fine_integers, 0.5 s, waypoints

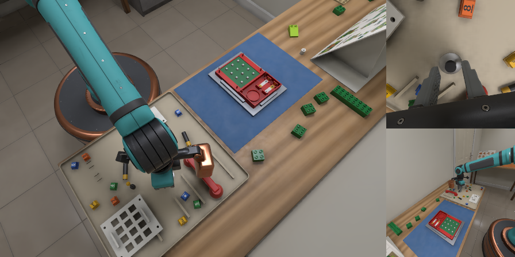R 684 -210 35, -1 -1 -100, -70 71 0, 34. Camera 846 -274 646, -27 33 -91, 81 59 -3
68381,-20994,3480,11944,-28985,46,3374

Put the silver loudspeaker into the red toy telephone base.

68398,-20995,2438,11953,-28985,48,3374
